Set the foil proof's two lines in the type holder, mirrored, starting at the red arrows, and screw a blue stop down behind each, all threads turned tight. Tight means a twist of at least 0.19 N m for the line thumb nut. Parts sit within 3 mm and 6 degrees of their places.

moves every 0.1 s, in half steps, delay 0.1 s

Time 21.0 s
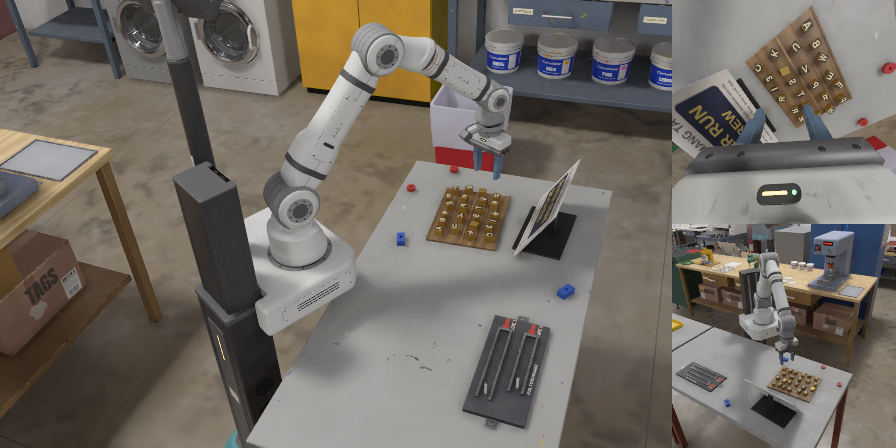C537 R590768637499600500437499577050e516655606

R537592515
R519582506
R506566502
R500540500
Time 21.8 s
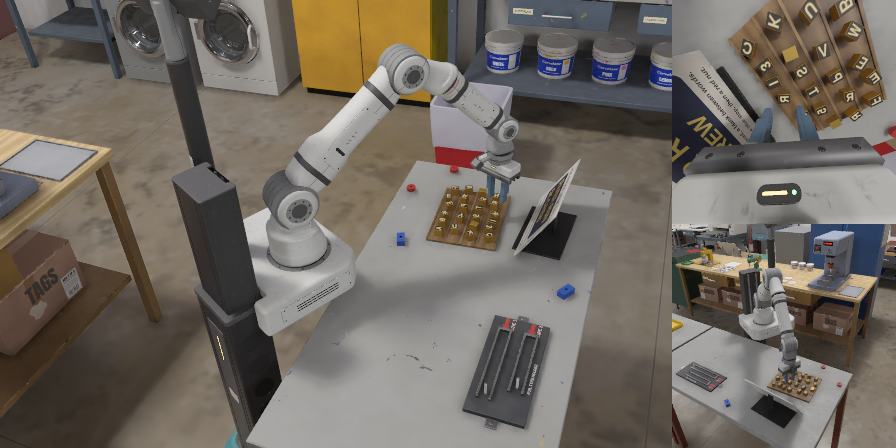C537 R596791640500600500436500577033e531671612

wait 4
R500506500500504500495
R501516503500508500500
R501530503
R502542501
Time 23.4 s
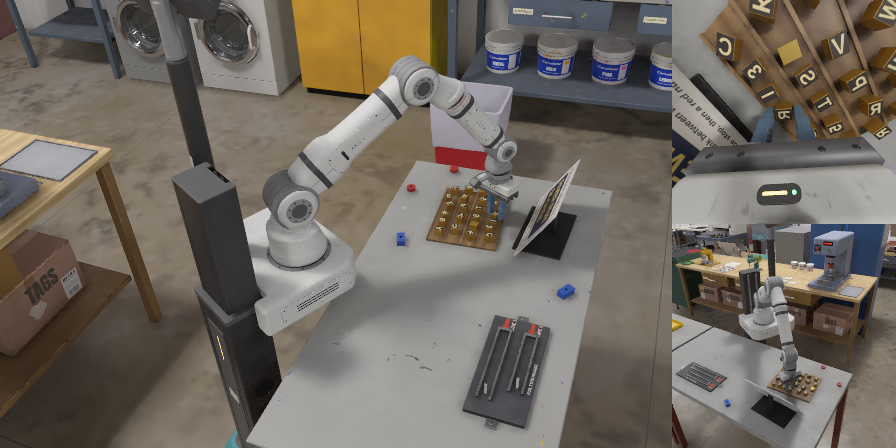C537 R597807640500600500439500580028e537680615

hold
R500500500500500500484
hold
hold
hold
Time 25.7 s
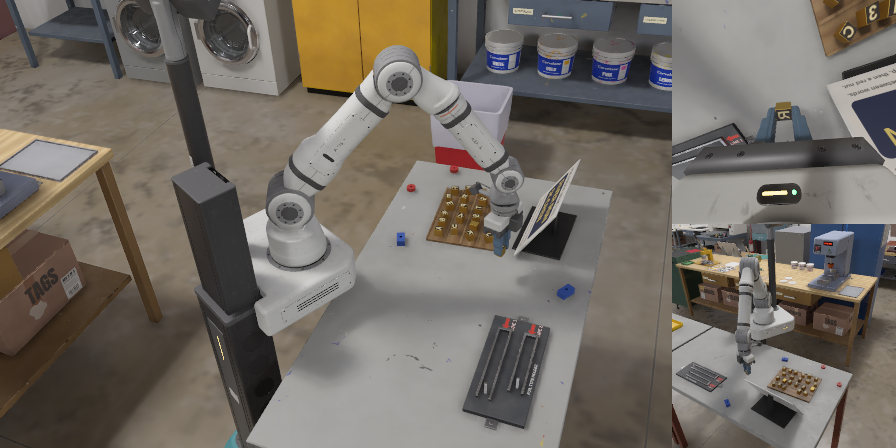C537 R587788577500600500573500568021e526659581

R481498369500588500500
R480498371500588500500
R481500373497584501500
R484500379497582501500
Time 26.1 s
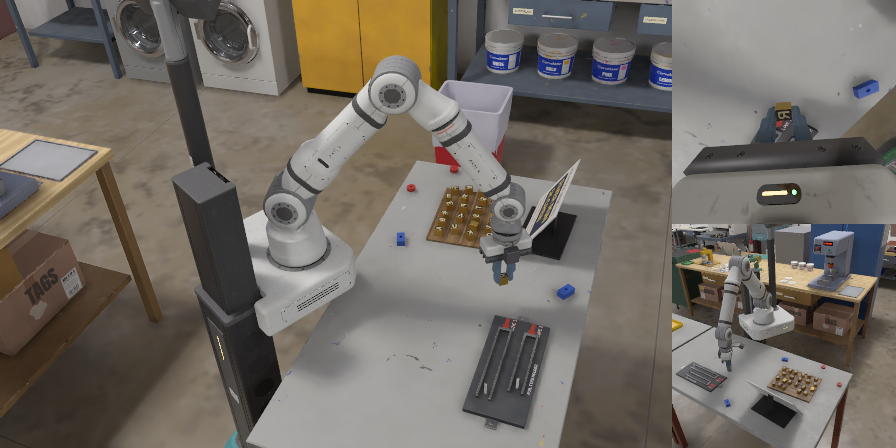C537 R582788551500600501599500512021e523658567

R486502392500572500500
R486506411500560500500
R489514437498542499500
R494524460498526499500
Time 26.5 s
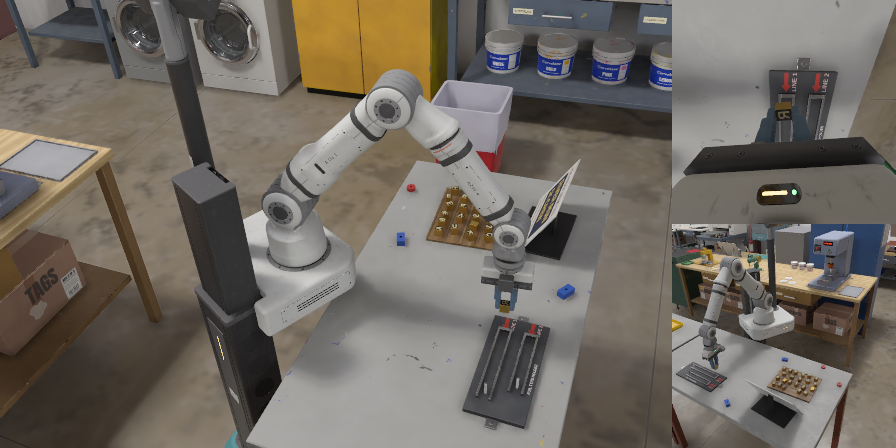C537 R579789530500600500593501464021e522660555

R498530480500514500500
R501532492
R501528498
R499524502
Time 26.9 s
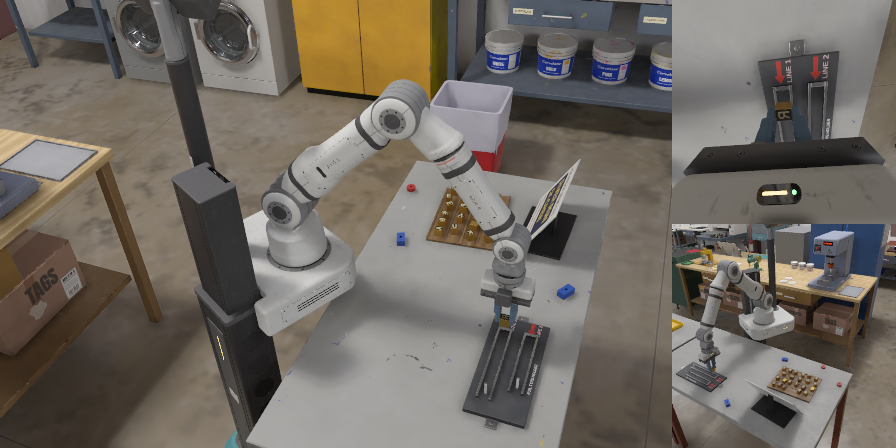C537 R578795526500600500590501456021e524664551

R499514502
R502506501
hold
hold
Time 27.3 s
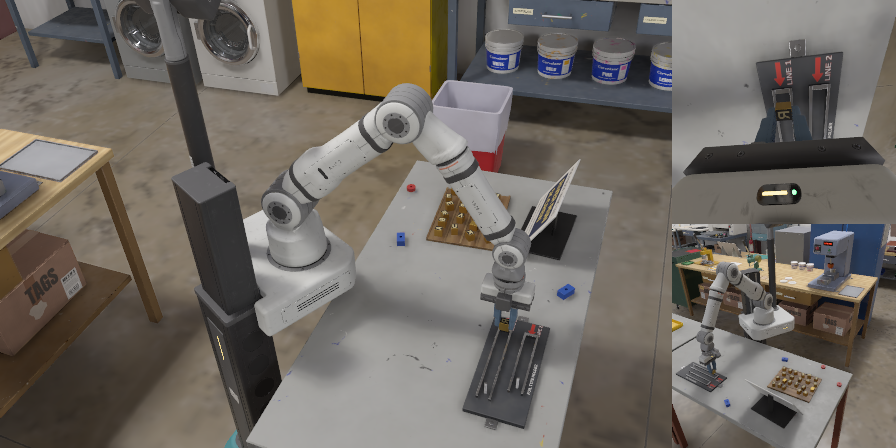C537 R578798526500600500590501456021e526666550

hold
hold
hold
R498500499
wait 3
R501502503500498500500
R501508504
R501516504500498500500
R499524504500498500500
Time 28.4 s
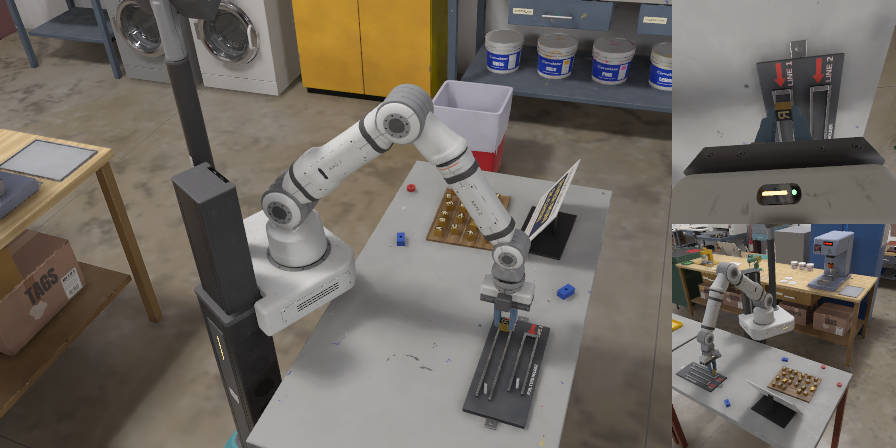C537 R578799526500600500590500457021e526666550

R499526502
R500524500
R501518503
R501514503
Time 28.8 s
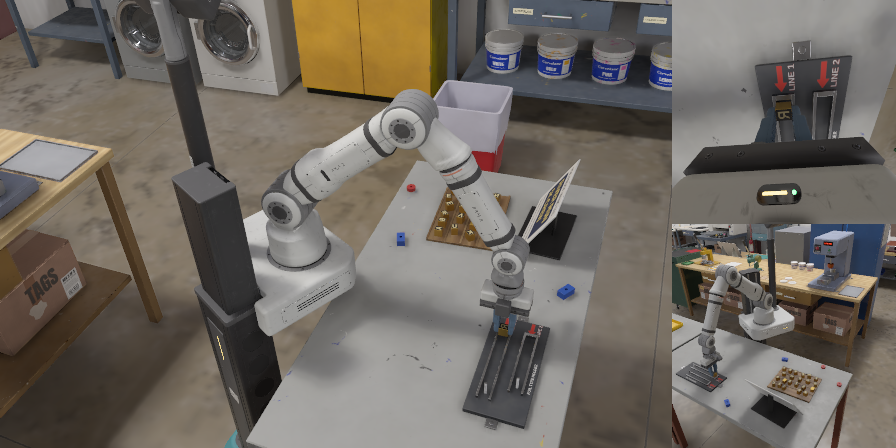C537 R578804527500600500591500458021e529669550

R501506504
R501504503
hold
hold
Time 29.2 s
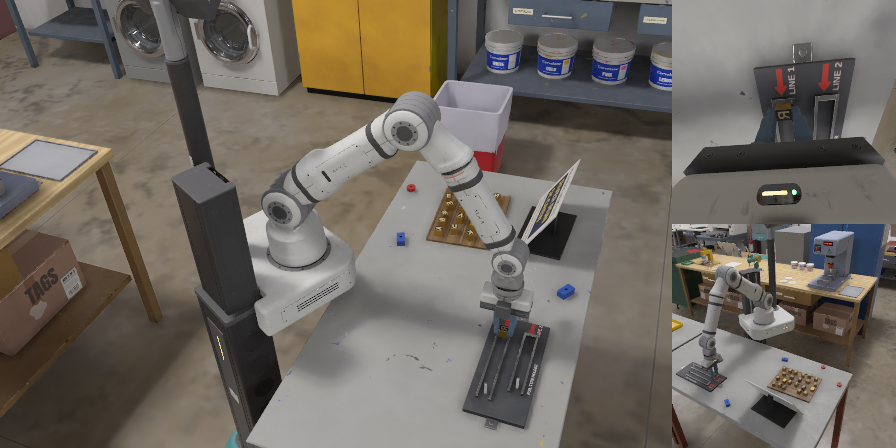C537 R579805527500600500591500458021e530670550

R500500500 B500500500
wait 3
R500500500500500500510
R500500500500500500506
hold
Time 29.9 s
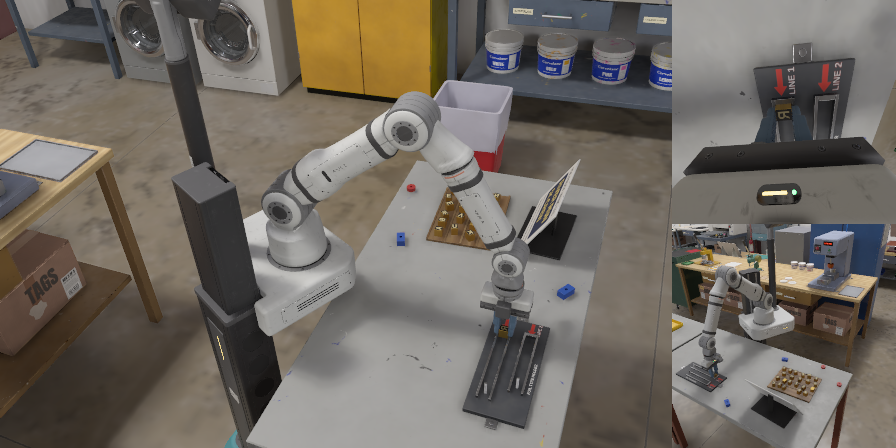C537 R579805527500600500591500458021e530670550

hold
R500498500
R500492500
R500478500
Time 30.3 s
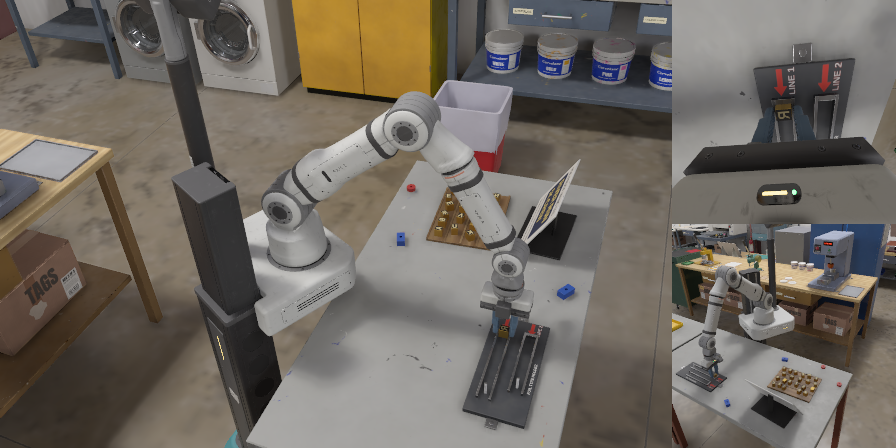C537 R579805527500600500591500458027e530670550

R500454500
R499440502
R498440506
R501454522
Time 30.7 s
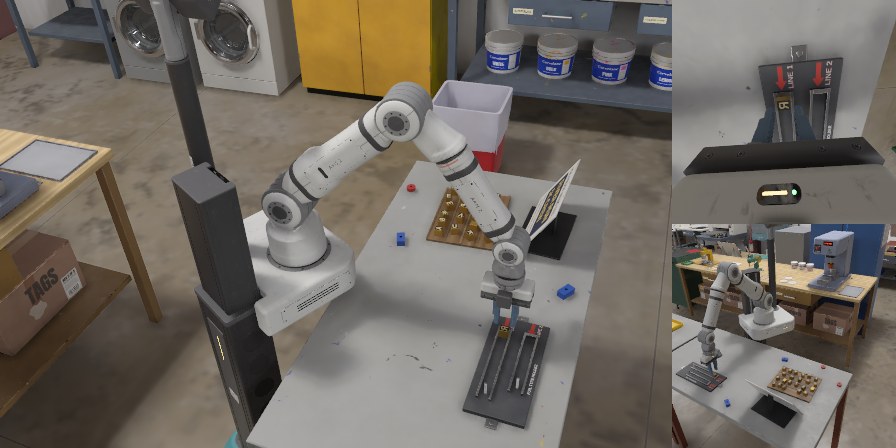C537 R579796528500600500591500458027e526665551

R507474549
R511490582500502500500
R514498610500504500500
R516498628500504500500
